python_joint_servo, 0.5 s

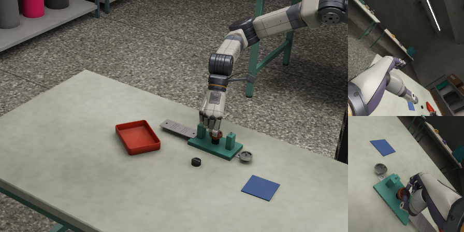R joints -31 55 33 106 63 -58 -4, 408 -537 54, -1 0 -100, 100 -1 -1, 8, tips 17 30 107, 18 62 108, 6 44 66, -9 40 59, -21 40 54. L joints 31 17 -9 89 92 -53 30, 634 83 284, -8 -100 0, -99 8 -7, 96, tips 15 12 123, 21 -106 124, 4 -106 125, -13 -107 122, -28 -104 102. Torso joints 722. Base. Camera 1983 -362 1082, -84 -17 -52, -22 97 4
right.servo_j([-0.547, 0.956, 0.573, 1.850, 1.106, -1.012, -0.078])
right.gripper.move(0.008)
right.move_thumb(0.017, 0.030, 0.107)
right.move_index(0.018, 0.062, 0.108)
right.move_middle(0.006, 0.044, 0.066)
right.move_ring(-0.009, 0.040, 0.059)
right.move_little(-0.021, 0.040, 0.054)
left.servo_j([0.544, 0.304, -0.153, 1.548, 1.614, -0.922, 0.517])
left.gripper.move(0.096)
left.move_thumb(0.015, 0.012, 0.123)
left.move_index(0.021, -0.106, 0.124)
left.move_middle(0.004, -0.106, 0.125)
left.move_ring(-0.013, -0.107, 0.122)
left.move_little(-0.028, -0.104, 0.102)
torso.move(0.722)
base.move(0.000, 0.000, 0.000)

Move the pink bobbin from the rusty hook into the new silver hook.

right.servo_j([-0.523, 1.005, 0.591, 1.940, 1.090, -1.093, 0.041])
right.gripper.move(0.000)
right.move_thumb(0.018, 0.036, 0.104)
right.move_index(0.019, 0.056, 0.105)
right.move_middle(0.006, 0.044, 0.064)
right.move_ring(-0.010, 0.042, 0.057)
right.move_little(-0.021, 0.041, 0.052)
left.servo_j([0.544, 0.304, -0.152, 1.547, 1.615, -0.922, 0.516])
